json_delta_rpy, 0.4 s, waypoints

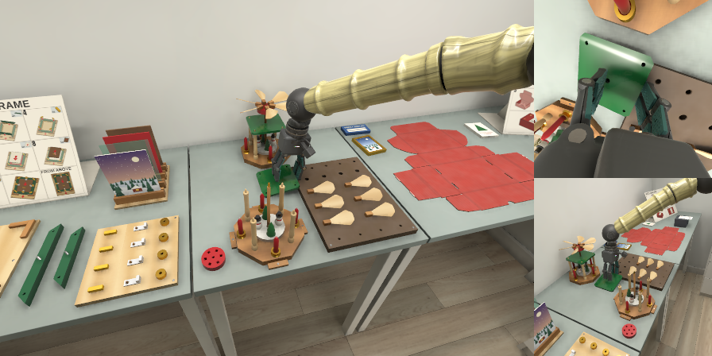R 774 61 41, -5 13 -99, 39 -91 -13, 60. Camera 133 14 574, 74 13 -66, 17 -99 0

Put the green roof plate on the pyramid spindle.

{"arm": {"position": {"x": -9.0, "y": 19.4, "z": 11.4}, "rotation": {"roll": -2.4, "pitch": -0.9, "yaw": 0.1}}}
